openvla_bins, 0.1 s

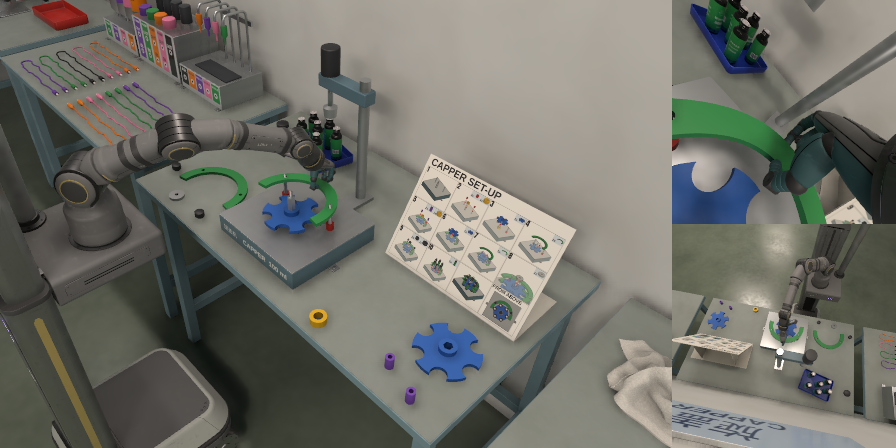R -38 -105 1641, -4 79 61, 70 -41 58, 15, tips 15 20 91, 14 57 92, 5 38 53. Base. Camera 1082, 1 -77 -63

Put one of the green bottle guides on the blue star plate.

128 130 130 128 128 128 1 128 128 128 128 128 128 128 128 128 128 128 128
